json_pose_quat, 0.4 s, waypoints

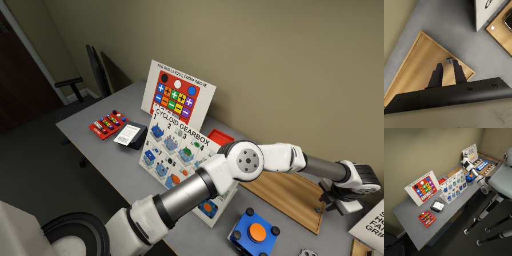R 836 -405 73, 14 -12 -98, -62 -79 1, 25. Base. Camera 336 -153 727, 53 42 -74, 64 -77 2
{"arm": {"position": [0.836, -0.405, 0.073], "rotation": [0.035, 0.941, -0.324, 0.088], "gripper": 0.025}, "base": [0.000, 0.000, 0.000]}

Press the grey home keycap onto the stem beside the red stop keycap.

{"arm": {"position": [0.836, -0.406, 0.031], "rotation": [0.036, 0.942, -0.320, 0.093]}}
